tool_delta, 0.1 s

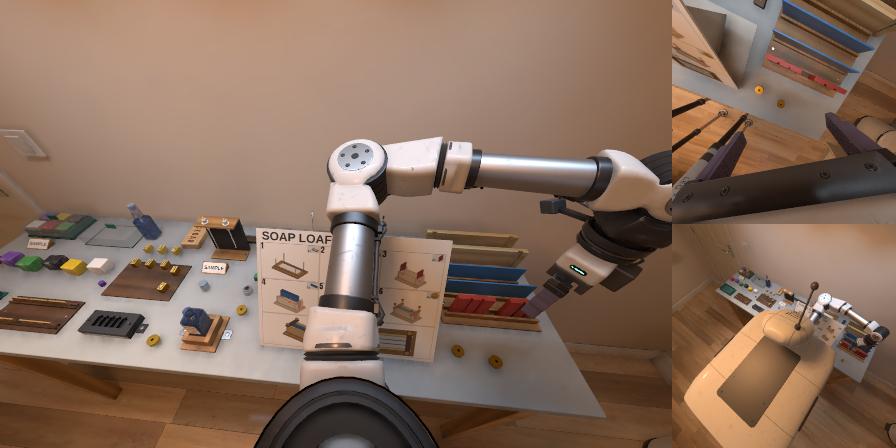R 377 372 220, -1 100 -1, 86 1 52, 110. Base. Camera 1485, 0 68 73, 100 0 0

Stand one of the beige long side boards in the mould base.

R535547526500500474500 B500500500
